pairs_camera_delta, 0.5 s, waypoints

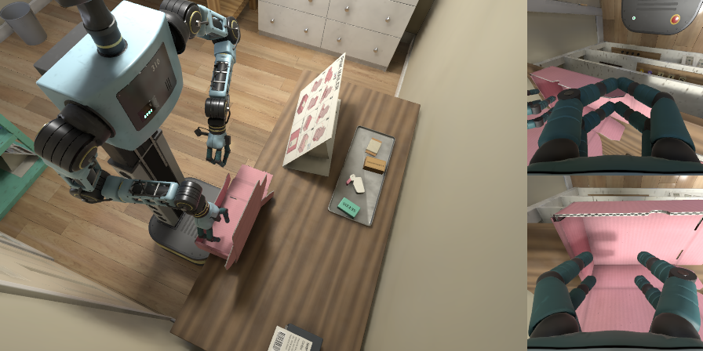R -156 179 1046, 26 55 80, 38 -81 44, 55, tips 19 -36 131, 19 36 131, -19 36 131, -19 -35 131. L -170 -48 1166, -5 82 58, 35 -53 78, 0, tips 19 9 128, 19 -4 126, -19 -7 126, -19 6 127. Base. Camera 1113, 0 -46 -89

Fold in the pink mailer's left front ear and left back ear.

R: position x=+33 y=+38 z=+70 rotation rx=+6.6 ry=-13.2 rz=+6.9 grip=+1 thumb thumb_x=+0 thumb_y=+0 thumb_z=+0 index index_x=+0 index_y=+0 index_z=+0 middle middle_x=+0 middle_y=+0 middle_z=+0 ring ring_x=+0 ring_y=+0 ring_z=+0 | L: position x=-1 y=+0 z=+1 rotation rx=+0.2 ry=-0.2 rz=-0.1 thumb thumb_x=+0 thumb_y=-19 thumb_z=-12 index index_x=+0 index_y=+25 index_z=-20 middle middle_x=+0 middle_y=+27 middle_z=-20 ring ring_x=+0 ring_y=-27 ring_z=-21 | base forward=+1 left=+0 turn_left=+0.0
